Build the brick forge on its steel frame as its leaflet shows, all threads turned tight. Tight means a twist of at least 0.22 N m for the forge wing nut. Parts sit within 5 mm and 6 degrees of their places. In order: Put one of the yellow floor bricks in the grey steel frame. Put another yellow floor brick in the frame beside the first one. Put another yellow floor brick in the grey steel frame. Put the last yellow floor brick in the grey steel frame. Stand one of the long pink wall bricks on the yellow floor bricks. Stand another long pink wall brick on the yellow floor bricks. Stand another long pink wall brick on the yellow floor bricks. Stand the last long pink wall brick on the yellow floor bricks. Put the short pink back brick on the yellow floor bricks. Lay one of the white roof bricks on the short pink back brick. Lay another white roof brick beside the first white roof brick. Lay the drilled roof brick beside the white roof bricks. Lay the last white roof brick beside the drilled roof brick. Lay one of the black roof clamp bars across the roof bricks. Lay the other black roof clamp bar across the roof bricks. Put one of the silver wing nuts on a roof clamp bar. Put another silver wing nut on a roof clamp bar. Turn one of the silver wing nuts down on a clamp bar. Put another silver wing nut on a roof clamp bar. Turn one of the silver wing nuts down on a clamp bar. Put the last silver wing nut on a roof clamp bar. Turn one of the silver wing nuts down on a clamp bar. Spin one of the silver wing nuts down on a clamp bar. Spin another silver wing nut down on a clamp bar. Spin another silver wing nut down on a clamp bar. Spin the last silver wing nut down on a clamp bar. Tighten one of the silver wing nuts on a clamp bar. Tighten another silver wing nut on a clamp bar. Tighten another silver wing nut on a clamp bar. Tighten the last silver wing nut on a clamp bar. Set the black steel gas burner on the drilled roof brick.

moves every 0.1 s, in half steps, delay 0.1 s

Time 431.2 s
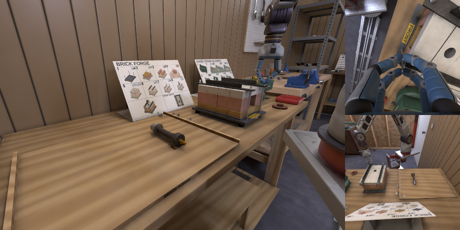C520 R604523427499600500413499550000t519495646i518508646m482506646r482492646e592400354

R498502498500614500500
R498502500500620498500
R498502500500620498500
R496502499500620498500
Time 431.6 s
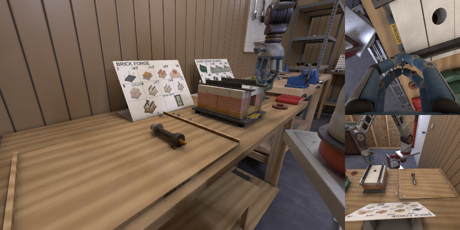C520 R604523427499600500482500598000t519495646i518508646m482506646r482492646e592400355

R496502499500620498500
R498502502500620500500t499526484i500462474m500463472
R498502502500620500500
R498502502498620498500
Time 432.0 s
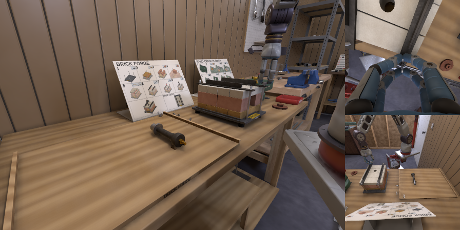C520 R604523427498600501565500576000t518495646i518508646m482506646r482492646e592400354

R497502504498620498500
R497502504498620500500
R497502504498620500500
R499502504498620500500
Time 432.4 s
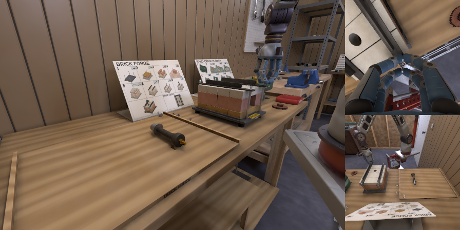C520 R604524427499600501600501497000t518495646i518508646m482506646r482492646e592400354

R499502504498620500500
R499502504498620500500
R502502502498620502500
R502502502498616502500
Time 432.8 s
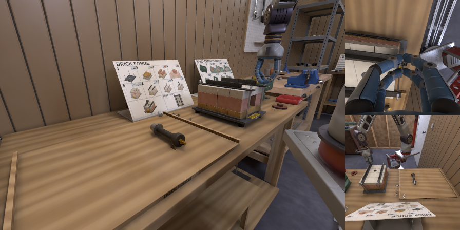C520 R604524427500600501560501420000t518495646i518508646m482506646r482492646e591400354

R502502502498576502500
R502502502500530502500
hold
hold
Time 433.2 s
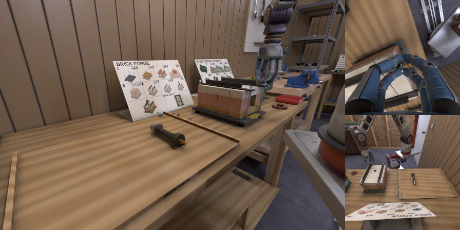C520 R604524427500600501530501405000t518495646i518508646m482506646r482492646e591400354

R502500502t500521488i500469481m500469479r500530482
Rt500508496i500487494m500487493r500512494
R502498502t500499500i500499500m500500501r500500501
R502494502i500501500m500501500r500499500
R502488502
R502482502t500500499m500500499r500500499
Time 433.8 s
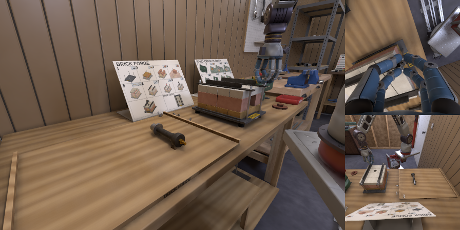C520 R604522427499600501530501405002t518492647i518511647m482509647r482490647e591399354

R502474500500500500500t500498500i500501499m500501499r500498499
R496470499500498500500t500493500i500505499m500506499r500494500
R476476500500488500500t500490500i500509500m500509500r500491500
R449484500500476500500t500491500m500509500r500492500
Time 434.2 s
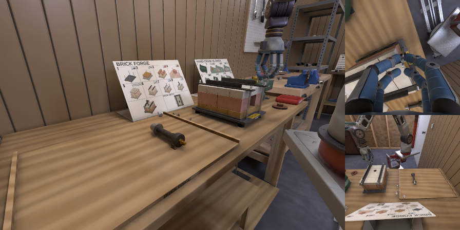C520 R602517427499600501534501406012t518486646i518514646m482513646r482486646e590397351

R423492500500464498500
R403498500500454498500
R394502501500450500500
R394502501500448500500
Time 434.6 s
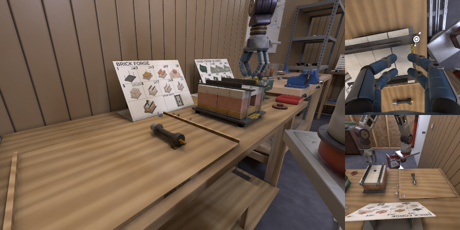C520 R582516428500600501562501421022t518481646i518519647m482519646r482481646e582397350

R394504501500448500500
R394504501500448502500
R394504501500448502500
R394504503500450500500
